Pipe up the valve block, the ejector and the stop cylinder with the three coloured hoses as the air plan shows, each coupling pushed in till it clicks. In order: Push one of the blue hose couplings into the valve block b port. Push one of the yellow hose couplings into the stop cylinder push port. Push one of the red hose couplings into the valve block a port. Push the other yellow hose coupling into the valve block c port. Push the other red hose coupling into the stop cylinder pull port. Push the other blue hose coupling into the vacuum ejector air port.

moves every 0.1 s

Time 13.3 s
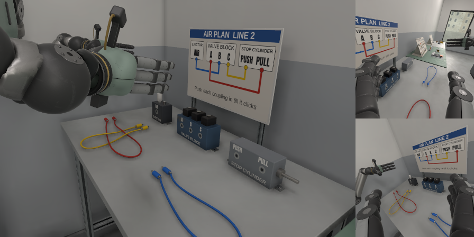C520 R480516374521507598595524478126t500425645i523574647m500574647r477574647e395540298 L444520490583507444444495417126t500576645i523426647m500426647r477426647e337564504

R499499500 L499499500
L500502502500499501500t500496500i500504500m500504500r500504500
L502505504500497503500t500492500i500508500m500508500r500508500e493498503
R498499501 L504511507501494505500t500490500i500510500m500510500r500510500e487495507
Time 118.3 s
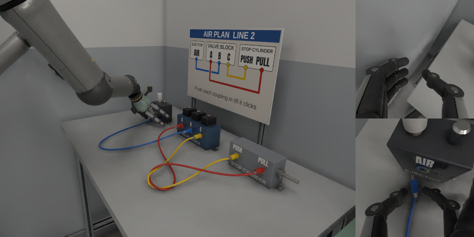C520 R470601531531581550584501446025t500478645i523603629m500521647r477601631e445536412 L374553548524577560593500462024t500522645i523480647m500480647r477480647e321549459

R501506499500500500500
hold
hold
hold
R500501499t500501500m500498500r500502498
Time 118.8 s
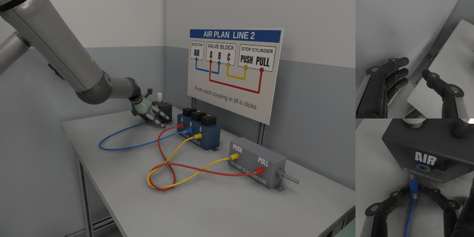C520 R470603531531581550584501446025t500478645i523603629m500521647r477601631e445536413 L374553548524577560593500462024t500522645i523480647m500480647r477480647e321549459

R500502499t500505500m500495500
hold
Rm500495500
R500502498t500505500m500495500
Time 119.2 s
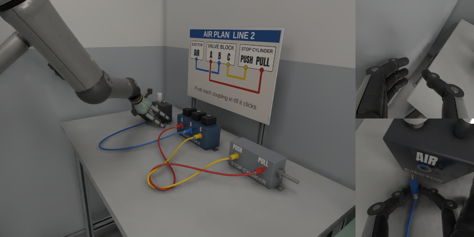C520 R470603531531581550584501446016t500481645i523603629m500516647r477600631e444536414 L374553548524577560593500462024t500522645i523480647m500480647r477480647e321549459

Rt500505500m500495500
Rt500505500m500495500
Rt500501500m500498500
R500499496t500512495i500497502m500481491r500500499
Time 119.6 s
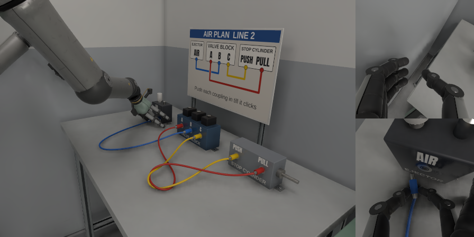C520 R470603531531581550584501446012t500483645i523602629m500513647r477600631e444536413 L374553548524577560593500462024t500522645i523480647m500480647r477480647e321549459

R498496495t500524487i500494505m500465478r500498502
R492489493500501500500t500532480i500494505m500456466r500495504
R487483491500503500500t500527485i500494505m500463475r500493505
R488484491499508499500t500521490i500494505m500470483r500492506e500500499
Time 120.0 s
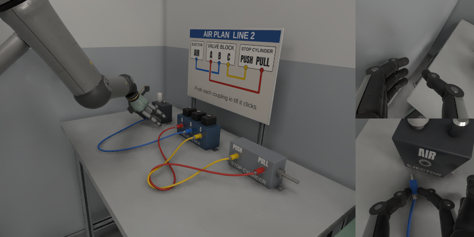C520 R467598528533581549582501443007t500486644i523596635m500511646r477593637e444538410 L374553548524577560593500462024t500522645i523480647m500480647r477480647e321549459

R491486493499513498500t500514494i500493505m500477489r500493505e500496508
R494489496498517498500t500517492i500493504m500474486r500493504e497493515
R494492497498518498500t500514494i500493504m500478489r500497502
R496492498498518498500t500517492i500493504m500473485r500498501
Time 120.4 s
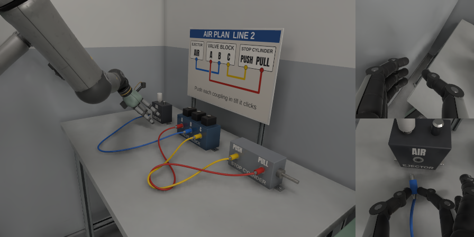C520 R464594526546581537566497425008t500485644i523587640m500511646r477587641e444536414 L374553548524577560593500462024t500522645i523480647m500480647r477480647e321549459

R497492498499516499500t500514494i500493504m500478489r500496502
R498493498499513499500t500516493i500493504m500475487r500498501
R498496497499509499500t500514494i500494503m500478489r500497501
Rr500497501
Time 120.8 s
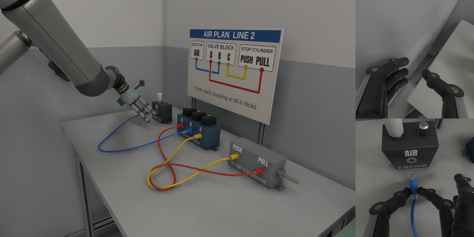C520 R463592526553580527552495415008t500485644i523580644m500511646r477583643e441532421 L374553548524577560593500462024t500522645i523480647m500480647r477480647e321549459

hold
Ri500498500r500496502
hold
hold
hold
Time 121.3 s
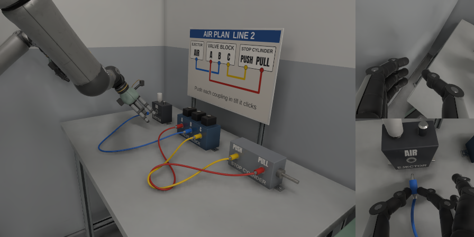C520 R464592526553580527552495415008t500485644i523577645m500511646r477579645e441532421 L374553548524577560593500462024t500522645i523480647m500480647r477480647e321549459

hold
hold
hold
hold
hold
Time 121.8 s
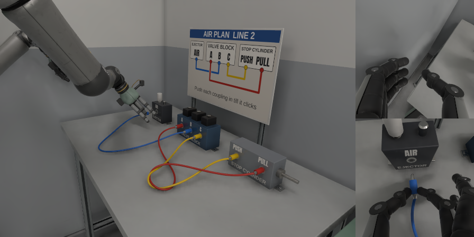C520 R464592526553580527552495415008t500485644i523577645m500511646r477579645e441532421 L374553548524577560593500462024t500522645i523480647m500480647r477480647e321549459

hold
hold
hold
hold
hold
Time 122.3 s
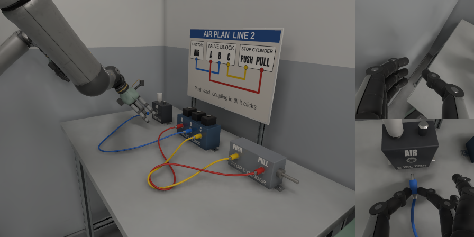C520 R464592526553580527552495415008t500485644i523577645m500511646r477579645e441532421 L374553548524577560593500462024t500522645i523480647m500480647r477480647e321549459

hold
hold
hold
hold
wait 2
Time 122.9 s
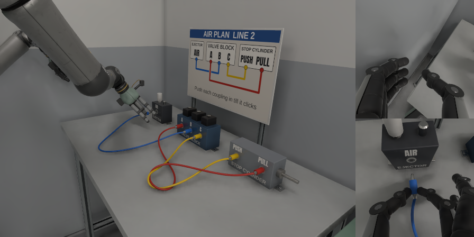C520 R464592526553580527552495415008t500485644i523577645m500511646r477579645e441532421 L374553548524577560593500462024t500522645i523480647m500480647r477480647e321549459

hold
hold
hold
hold
hold
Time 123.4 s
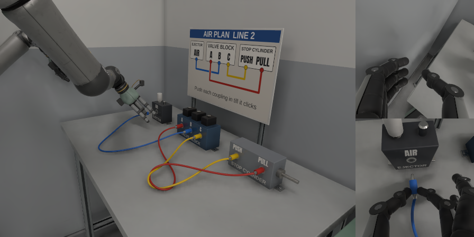C520 R464592526553580527552495415008t500485644i523577645m500511646r477579645e441532421 L374553548524577560593500462024t500522645i523480647m500480647r477480647e321549459

hold
hold
hold
hold
hold
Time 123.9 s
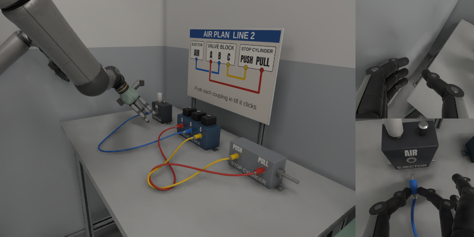C520 R464592526553580527552495415008t500485644i523577645m500511646r477579645e441532421 L374553548524577560593500462024t500522645i523480647m500480647r477480647e321549459

hold
hold
hold
hold
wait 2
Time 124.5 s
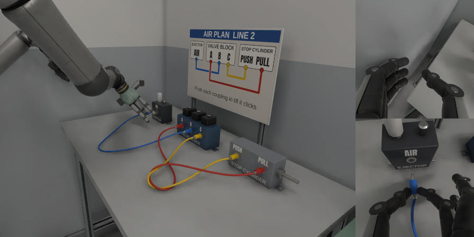C520 R464592526553580527552495415008t500485644i523577645m500511646r477579645e441532421 L374553548524577560593500462024t500522645i523480647m500480647r477480647e321549459

hold
hold
hold
hold
hold
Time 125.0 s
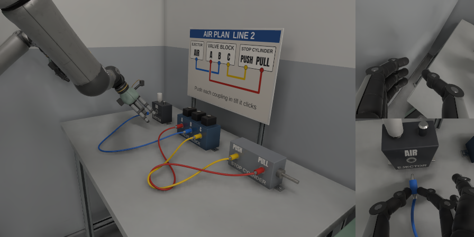C520 R464592526553580527552495415008t500485644i523577645m500511646r477579645e441532421 L374553548524577560593500462024t500522645i523480647m500480647r477480647e321549459

hold
hold
hold
hold
hold
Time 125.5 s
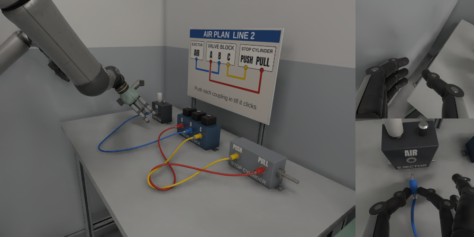C520 R464592526553580527552495415008t500485644i523577645m500511646r477579645e441532421 L374553548524577560593500462024t500522645i523480647m500480647r477480647e321549459

hold
hold
hold
hold
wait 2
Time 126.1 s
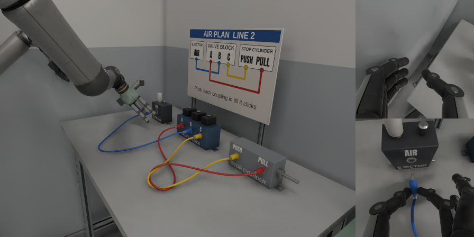C520 R464592526553580527552495415008t500485644i523577645m500511646r477579645e441532421 L374553548524577560593500462024t500522645i523480647m500480647r477480647e321549459

hold
hold
hold
hold
hold
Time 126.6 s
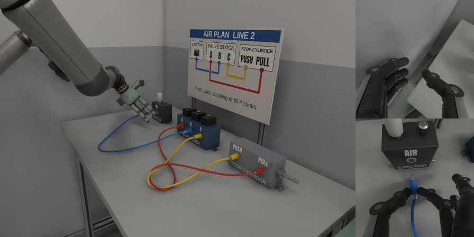C520 R464592526553580527552495415008t500485644i523577645m500511646r477579645e441532421 L374553548524577560593500462024t500522645i523480647m500480647r477480647e321549459

hold
hold
hold
hold
hold
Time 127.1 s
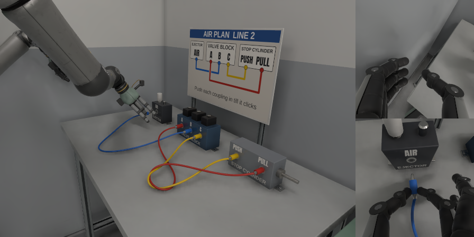C520 R464592526553580527552495415008t500485644i523577645m500511646r477579645e441532421 L374553548524577560593500462024t500522645i523480647m500480647r477480647e321549459

hold
hold
hold
hold
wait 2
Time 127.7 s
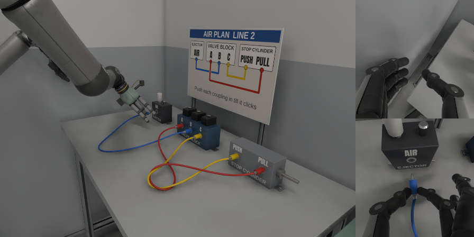C520 R464592526553580527552495415008t500485644i523577645m500511646r477579645e441532421 L374553548524577560593500462024t500522645i523480647m500480647r477480647e321549459

hold
hold
hold
hold
hold
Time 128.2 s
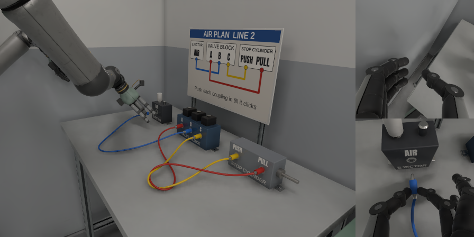C520 R464592526553580527552495415008t500485644i523577645m500511646r477579645e441532421 L374553548524577560593500462024t500522645i523480647m500480647r477480647e321549459

hold
hold
hold
hold
hold
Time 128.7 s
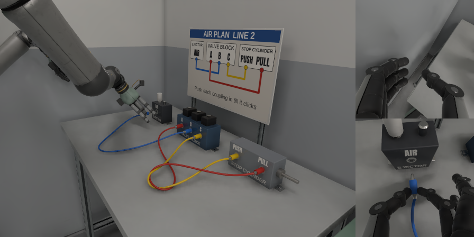C520 R464592526553580527552495415008t500485644i523577645m500511646r477579645e441532421 L374553548524577560593500462024t500522645i523480647m500480647r477480647e321549459

hold
hold
hold
hold
R506499503500502500500
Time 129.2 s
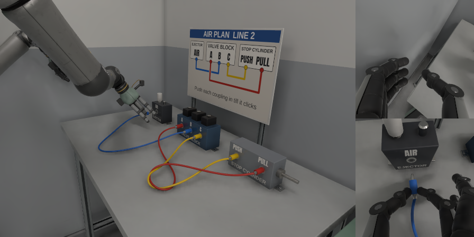C520 R464592526553580527552495415008t500485644i523577645m500511646r477579645e441532421 L374553548524577560593500462024t500522645i523480647m500480647r477480647e321549459

R511498507500504500500
R512498508500504500500
R509499506
R506498502
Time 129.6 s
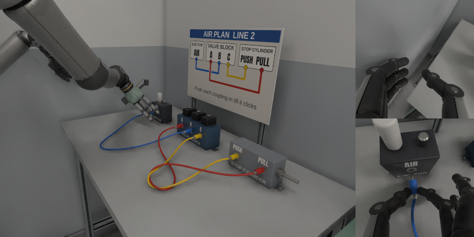C520 R469592529554581524548495412008t500485644i523577645m500511646r477579645e439529426 L374553548524577559593500462024t500522645i523480647m500480647r477480647e321549459

hold
R500499498
hold
hold
hold
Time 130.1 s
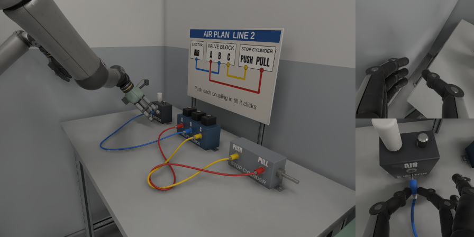C520 R469592529554581525548495412008t500485644i523577645m500511646r477579645e439529426 L374553548524577560593500462024t500522645i523480647m500480647r477480647e321549459

hold
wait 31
R502499499
R504499500500501501500
R504498501
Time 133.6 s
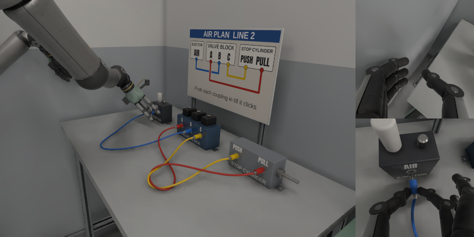C520 R469592529554581524548495412008t500485644i523577645m500511646r477579645e439529427 L374553548524577560593500462024t500522645i523480647m500480647r477480647e321549459

R504498502
R505499502
R506499502
R506498502
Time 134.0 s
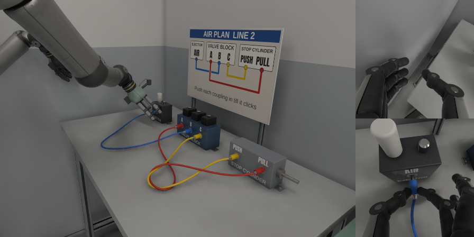C520 R471592531553581524547495412008t500485644i523577645m500511646r477579645e438527428 L374553548524577560593500462024t500522645i523480647m500480647r477480647e321549459

R507498502t500518492m500473485r500499500
R507499503t500521490m500469482
R507500503t500524488m500465478
R507499502t500526486m500461474
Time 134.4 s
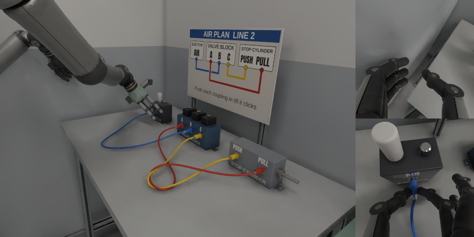C520 R472592532553581524548495412008t500486644i523577645m500511646r477577645e438526430 L374553548525577560593500462024t500522645i523480647m500480647r477480647e321549459

R508498502t500529483m500458469
R508498502t500530482m500456467
R509499503t500529483
R509499503
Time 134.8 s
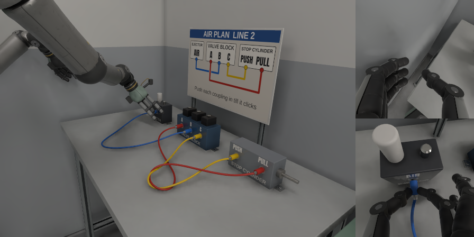C520 R473592532553581524548495412007t500487643i523577645m500512646r477578645e438525431 L373553548525576560593500462024t500522645i523480647m500480647r477480647e321549459

R510499503
R510499503
R510499503
hold
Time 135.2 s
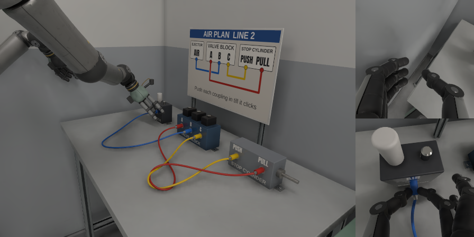C520 R473592533553581524548495412007t500487643i523577645m500512646r477578645e437525431 L374553548525577560592500462024t500522645i523480647m500480647r477480647e321549459

hold
R505499500
R502499498
R500499497
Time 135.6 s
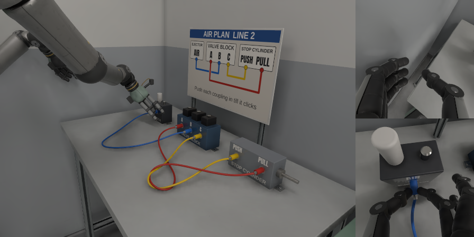C520 R473592532553581524547495412007t500487643i523577645m500511646r477578645e438525431 L374553548525577560592500462024t500522645i523480647m500480647r477480647e321549459

R499499496
hold
Rt500525487i500499501m500462475r500499501
Rt500524487m500463476
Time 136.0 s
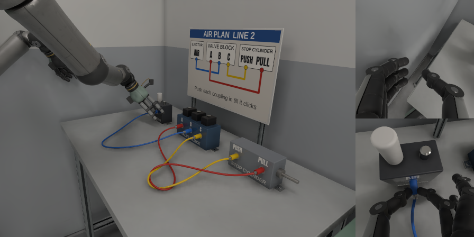C520 R473592532553581524547495412007t500486644i523577645m500511646r477578645e438526430 L374553548524577560593500462024t500522645i523480647m500480647r477480647e321549459

Rt500527485i500500501m500460472r500499500
Rt500522488m500466479
R500499498t500508497m500487495r500501500
Rt500499500m500500501
R501499499i500500499m500501500
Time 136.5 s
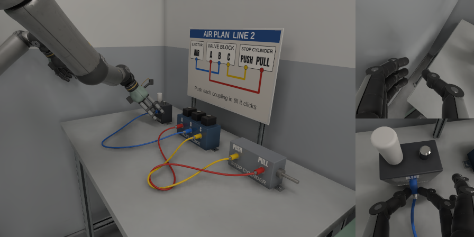C520 R473592532553581524547495412010t500484644i523577646m500513647r477578645e438526430 L374553548524577560593500462024t500522645i523480647m500480647r477480647e321549459

R501498499
R499494497t500500499m500500499
R496487495t500497499i500502499m500502499r500501499
R490480491t500492500i500510496m500508500r500509495
